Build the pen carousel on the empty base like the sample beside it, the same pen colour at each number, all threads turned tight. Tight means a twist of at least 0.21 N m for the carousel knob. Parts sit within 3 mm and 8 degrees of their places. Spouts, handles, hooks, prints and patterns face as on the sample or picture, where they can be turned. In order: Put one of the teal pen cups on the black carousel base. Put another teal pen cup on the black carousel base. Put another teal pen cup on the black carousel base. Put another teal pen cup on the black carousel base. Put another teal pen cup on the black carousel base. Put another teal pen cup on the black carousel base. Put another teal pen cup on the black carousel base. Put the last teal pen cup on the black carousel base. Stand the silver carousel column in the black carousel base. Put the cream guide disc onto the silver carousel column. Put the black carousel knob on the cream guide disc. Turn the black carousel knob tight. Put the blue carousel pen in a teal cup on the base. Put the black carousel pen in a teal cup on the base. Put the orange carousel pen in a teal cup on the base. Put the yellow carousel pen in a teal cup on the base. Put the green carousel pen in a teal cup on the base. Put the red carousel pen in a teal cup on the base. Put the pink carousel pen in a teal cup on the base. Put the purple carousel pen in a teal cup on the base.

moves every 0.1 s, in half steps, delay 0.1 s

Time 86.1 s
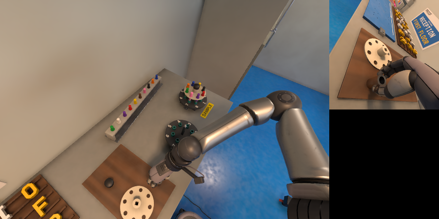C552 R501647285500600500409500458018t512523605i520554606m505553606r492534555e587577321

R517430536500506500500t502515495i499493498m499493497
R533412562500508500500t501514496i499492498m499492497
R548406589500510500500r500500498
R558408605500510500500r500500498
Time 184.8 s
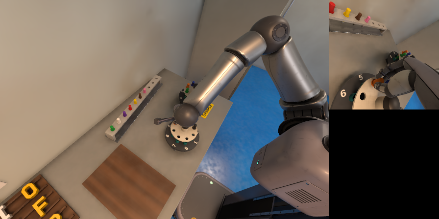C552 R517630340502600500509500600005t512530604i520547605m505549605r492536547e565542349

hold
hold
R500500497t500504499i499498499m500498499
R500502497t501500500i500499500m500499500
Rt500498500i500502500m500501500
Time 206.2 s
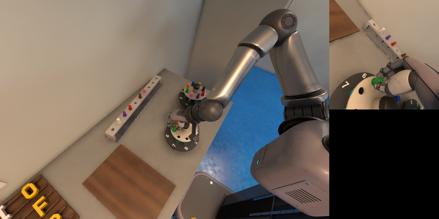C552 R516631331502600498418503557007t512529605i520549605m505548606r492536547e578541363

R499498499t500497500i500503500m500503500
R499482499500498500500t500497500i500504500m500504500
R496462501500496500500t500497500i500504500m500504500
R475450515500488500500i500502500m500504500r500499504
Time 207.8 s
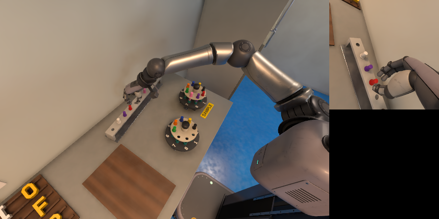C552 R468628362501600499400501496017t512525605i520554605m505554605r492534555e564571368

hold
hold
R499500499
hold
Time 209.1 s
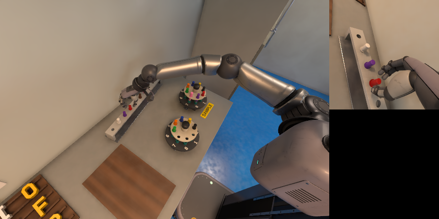C552 R465639364500600500400500492025t512520605i520558605m505558605r492534555e561579367

hold
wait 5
R503496497
hold
hold
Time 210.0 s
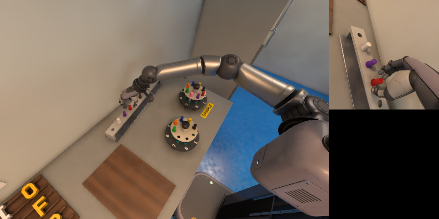C552 R465639364500600500400500492025t512520605i520558605m505558605r492534555e561579367

hold
R500502497t500506500i500495500m500496500
R500504497t500507500m500495500
Ri500494500m500495500
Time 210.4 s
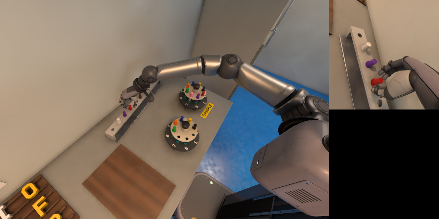C552 R465639364500600500400500492018t512524605i520555605m505555605r492534555e561579367

Rt500506500i500494500m500495500
Rt500505500i500494500m500495500
R501498499t500505500i500494500m500495500
Rt500502500i500494500m500494500
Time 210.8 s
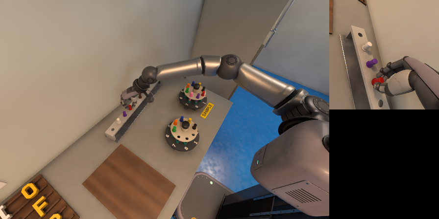C552 R465639364500600500400500492007t512529605i521548606m505549606r492534555e561579367

R501494499t500504499i499498499m500498499
R501478499t501509497i499497498m500498498r500500499
R501454499500498500500t501512496m500497497r500500497
R503416497500494500500i499495499m500495498
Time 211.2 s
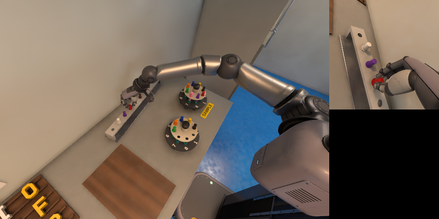C552 R465636364500600500400500491005t513531605i520548605m505549605r492534553e561578367

R506384495500488500500i499494498e511456503
R519364488500480500500m500494498r500500498e524448511
R536360480500472500500r500500498e533446518
R563372465500466500500e556442533
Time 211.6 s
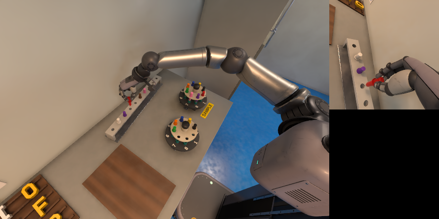C552 R467619363500600500401500483005t513531605i521547605m505549606r492534551e564570368

R588390453500464500500r500500498e572444542
R609416441500462500500e589454551
R625440435501462499500e597464551
R634462429501462499500r500501498e602476550
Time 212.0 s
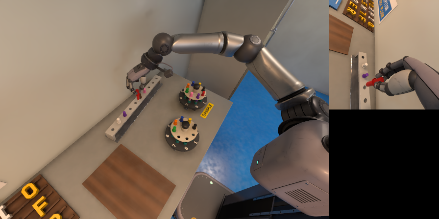C552 R481605356500600500406500465005t513531605i521547605m505549606r492534549e576562375

R637476426499462499500
R640484427499462499500
R640490427499462499500
R641492425499462499500t501510497r500501499e590506528
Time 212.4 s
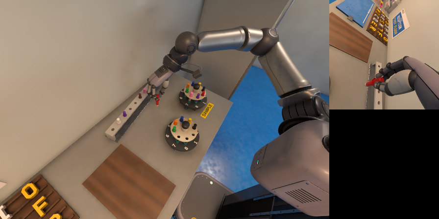C552 R505601344500600500417500445005t513531605i521547605m505549606r492535547e591560382

R640498424499462499500e587512525
R638512425499464499500e583518521
R632528428500464497500e574524518
R617556437500464497500
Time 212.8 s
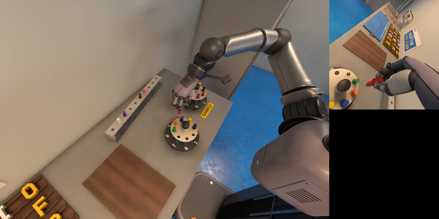C552 R526603333500600500429500430005t513530605i521547605m505549606r492536547e605562385

R594578448500464497500
R563586465499470499500
R536578477499476499500
R517554486
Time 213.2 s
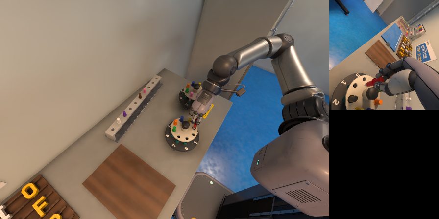C552 R535614328500600500440500420005t513530605i521547605m505549606r492536547e610568387

R507530493500492500500
hold
hold
hold
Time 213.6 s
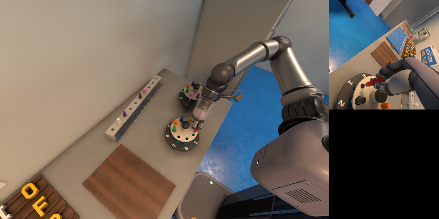C552 R536618327500600500443500418005t513530605i521547605m505549606r492536547e610569387

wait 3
R497500497
hold
hold
R497500497
hold
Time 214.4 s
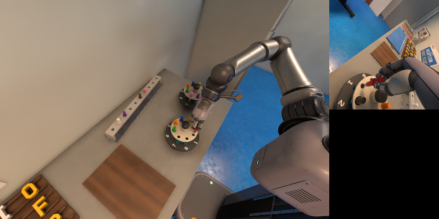C552 R536618327500600500443500418005t513530605i521547605m505549606r492536547e609569387

R499500499
hold
Rt502510497i498496499
R500504497
R501510499499500501500
R503520497497500503500
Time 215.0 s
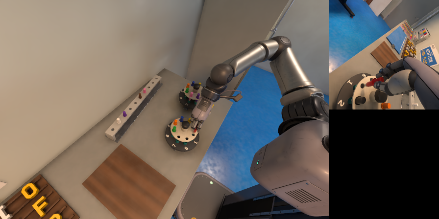C552 R536618327500600500443500418005t513531605i520548606m505549606r492536547e609569387

R501532499
R500542497
R500552497
R500552497
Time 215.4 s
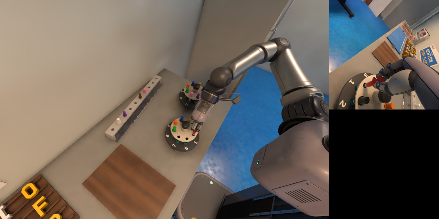C552 R536623328499600499443498418005t513531605i520548606m505549606r492536547e610571388

R500548497
R500534497
R500522497
hold
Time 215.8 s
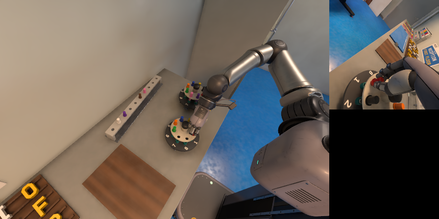C552 R536630327499600499443498418005t513531605i520548606m505549606r492536547e609573388

hold
hold
hold
Rt500505499i500497499m500497499
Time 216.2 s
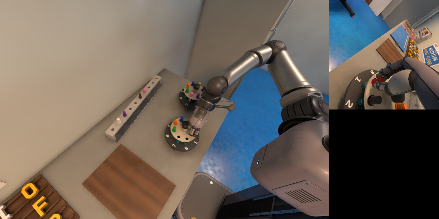C552 R536631327499600499443498418005t513531605i520548606m505549606r492536547e609573388

R499502499t501500500i500500501m500499500
Rt500499500i500502500m500502500
R499498499t500498500i500503500m500503500
R499480499500502500500t500497500i500505500m500504500e507500502
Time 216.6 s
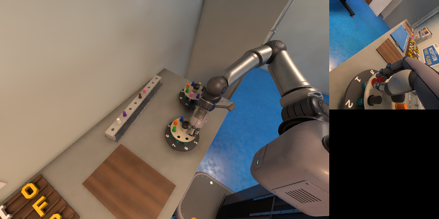C552 R536631327499600499443498418008t514529605i520549606m505550606r492536547e609573388

R499458501500504500500t500495500i500506500m500505500r500499502e510492499
R490430510500512500500t499496499i500503499m500503499r500499504e514482498
R477414525501522499500t499498499r500499504
R455416548501530499500r500499505
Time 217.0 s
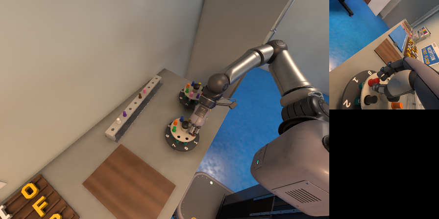C552 R535623329499600499439498421017t513524604i520554605m505555605r492535550e610571388

R434434573501534499500r500499505
R418462594500536500500m500499500
R409486605500538500500e473498498
R405506612500538500500e463506499
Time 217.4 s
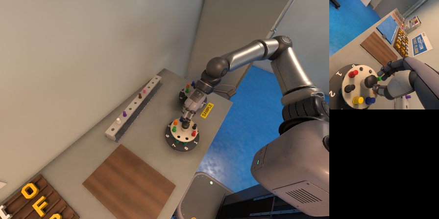C552 R526615339499600499427499432017t513524604i520554605m505554605r492534555e609568387

R403518613501540499500e455510499
R402526612501540499500
R402528612501540499500
R402530612501540501500
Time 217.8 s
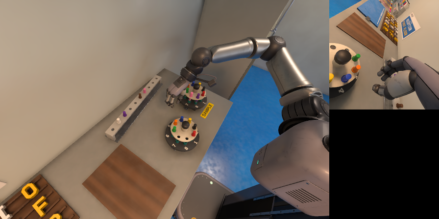C552 R511618357500600499414500448017t513524604i520554605m505554605r492534555e601570387

R403530613501540501500
R403530613503540500500
R405530612503540500500e416524478
R405532609503538500500e412530470
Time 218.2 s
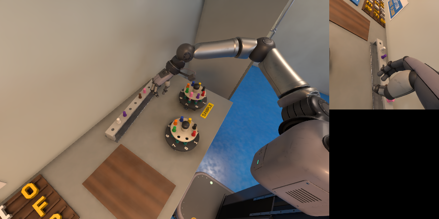C552 R496622374500600499405500468017t513524604i520554605m505554605r492534555e589571384

R408534603503538500500e406542465
R424536585501532501500e416536463
R443536565501526501500e433532467
R466526537501516501500e457522477
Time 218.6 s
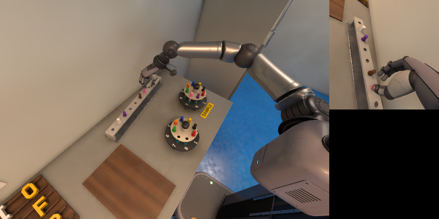C552 R483628390501600499401501486017t513524604i520554605m505554605r492534555e576577379

Re481514488
hold
hold
R499498499
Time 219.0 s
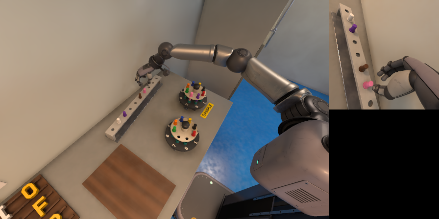C552 R480630394500600499400500491017t513524604i520554605m505554605r492534555e574579378

hold
hold
hold
hold
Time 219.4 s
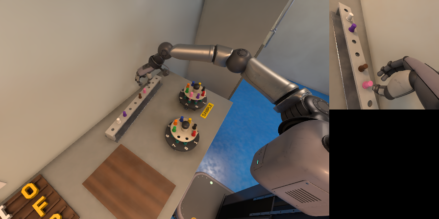C552 R480630394500600500400500491017t513524604i520554605m505554605r492534555e573579377

hold
hold
R502496496
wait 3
R503510497t500496500i500504500m500505500
R503524497
R503538497
R500542497
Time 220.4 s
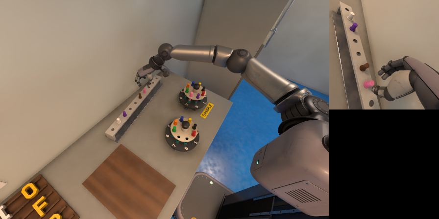C552 R480633394500600499400500491025t512521604i520558605m505558605r492534555e574580378

R500538497
R500532497
hold
hold
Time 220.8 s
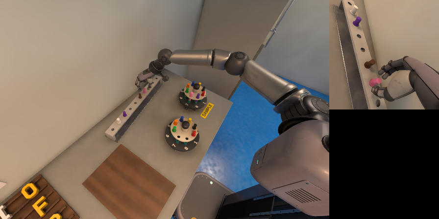C552 R480638394500600499400500491025t512521604i520558605m505559605r492534555e573582377

hold
hold
hold
R502500496t500504500i500495500m500496500
R502502496
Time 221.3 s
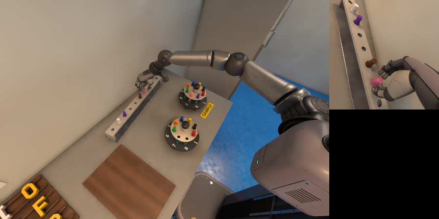C552 R480639394500600499400500491024t513521604i520557605m505558605r492534555e573583377

Rt500504500i500495500m500496500
R500502497t500503500i500495500m500496500
Rt500503500i500495500m500496500
Rt500503500i500494500m500496500
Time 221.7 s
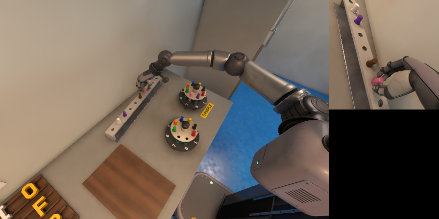C552 R480640394500600499400500491013t513526604i520551606m505552605r492534555e573583377

Rt500503500i500494500m500496500
R500494497t500503500i500494499m500496500
R500476497t500499500i499499499m500496500
R502452496m500495500
